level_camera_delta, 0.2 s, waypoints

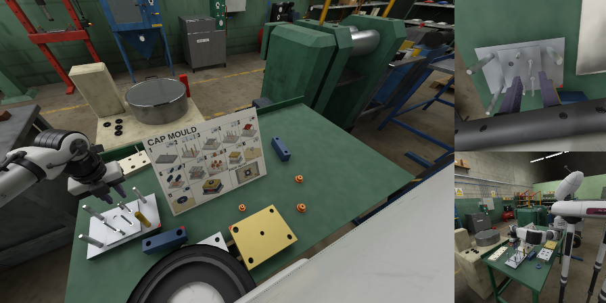R -345 464 243, -1 100 0, 85 1 53, 28. Base. Head -26 47. Camera 606, 0 73 68, 100 0 0

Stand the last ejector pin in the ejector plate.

R495485518500500500500
